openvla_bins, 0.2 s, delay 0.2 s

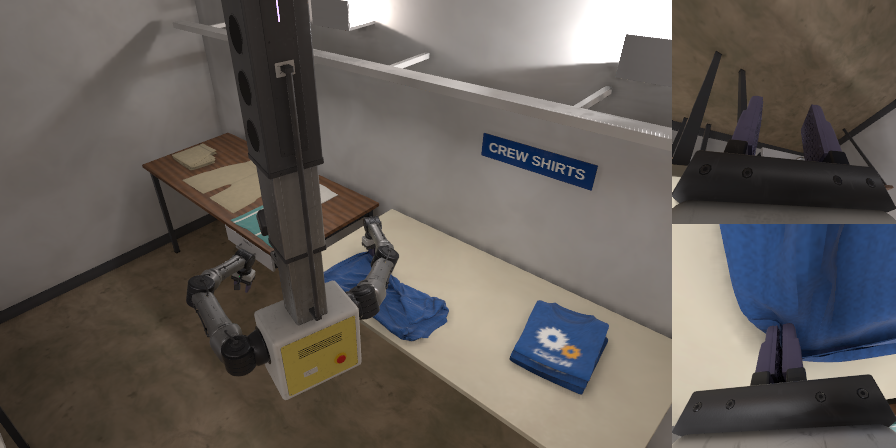R 185 144 2482, 7 83 55, -88 31 -36, 3. L -429 287 2259, -16 77 61, -94 -31 15, 44. Base. Camera 1529, -7 -83 -55

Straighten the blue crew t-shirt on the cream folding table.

124 123 125 129 137 134 0 128 128 128 128 128 128 119 128 128 128
